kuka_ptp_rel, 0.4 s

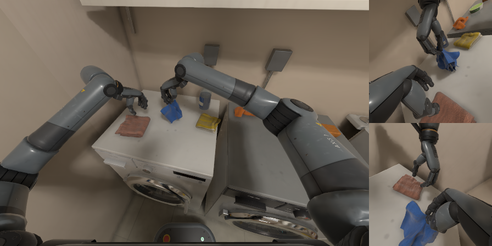R joints 77 32 -58 80 85 -63 -8, 643 73 994, 0 1 -100, 38 93 1, 0, tips 18 44 121, 24 58 124, 6 57 124, -13 54 121. L joints 34 57 -20 112 67 -76 8, 602 224 978, -1 0 -100, -82 57 1, 41, tips 16 -18 123, 26 -76 124, 6 -76 124, -15 -76 121. Torso joints 610. Base. Head 0 46. Camera 131 0 1366, 70 0 -72, 0 -100 0

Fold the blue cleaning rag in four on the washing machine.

; hold
